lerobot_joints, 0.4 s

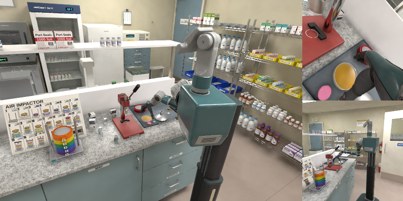R joints -41 19 62 115 36 -67 15, 171 -578 52, 0 1 -100, 60 -80 0, 96, tips 15 -17 121, 21 110 122, 4 110 123, -13 111 119, -28 109 99. Torso joints 836. Base. Camera 370 620 789, -17 -88 -45, -99 16 5
{"j1.pos": -41.2, "j2.pos": 19.1, "j3.pos": 61.5, "j4.pos": 115.4, "j5.pos": 36.2, "j6.pos": -66.8, "j7.pos": 15.3, "grip.pos": 100, "thumb_x.pos": 14.8, "thumb_y.pos": -16.7, "thumb_z.pos": 121.2, "index_x.pos": 21.0, "index_y.pos": 109.7, "index_z.pos": 122.1, "middle_x.pos": 3.9, "middle_y.pos": 110.4, "middle_z.pos": 123.2, "ring_x.pos": -12.7, "ring_y.pos": 111.4, "ring_z.pos": 119.2, "little_x.pos": -28.1, "little_y.pos": 108.6, "little_z.pos": 99.3, "t1.pos": 836.5, "forward.pos": 0.0, "left.pos": 0.0, "turn_left.pos": 0.0}

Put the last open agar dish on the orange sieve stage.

{"j1.pos": -40.9, "j2.pos": 19.3, "j3.pos": 61.3, "j4.pos": 115.4, "j5.pos": 36.0, "j6.pos": -66.9, "j7.pos": 15.5, "grip.pos": 100, "thumb_x.pos": 15.4, "thumb_y.pos": -17.3, "thumb_z.pos": 120.7, "index_x.pos": 21.0, "index_y.pos": 109.8, "index_z.pos": 122.1, "middle_x.pos": 3.9, "middle_y.pos": 110.6, "middle_z.pos": 123.0, "ring_x.pos": -12.7, "ring_y.pos": 111.3, "ring_z.pos": 119.2, "little_x.pos": -28.0, "little_y.pos": 108.9, "little_z.pos": 99.7, "t1.pos": 836.5, "forward.pos": 0.0, "left.pos": 0.0, "turn_left.pos": 0.0}
